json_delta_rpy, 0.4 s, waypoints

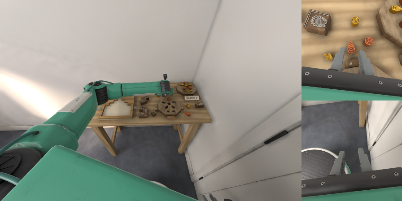R 256 -264 627, 59 26 -76, 43 -90 2, 30. L 777 109 856, 65 3 -76, 3 -100 -1, 32. Base. Head 18 45. Camera 130 25 1417, 67 22 -71, 31 -95 0

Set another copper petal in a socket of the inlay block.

{"right": {"position": {"x": 0.1, "y": -0.1, "z": -0.2}, "rotation": {"roll": -0.1, "pitch": 0.0, "yaw": 0.0}}, "left": {"position": {"x": 23.5, "y": 0.7, "z": -28.3}, "rotation": {"roll": 0.0, "pitch": -0.1, "yaw": 0.1}}, "base": {"forward": 0.1, "left": -0.1, "turn_left": 0.0}, "head": {"pan": -0.1, "tilt": -0.1}}
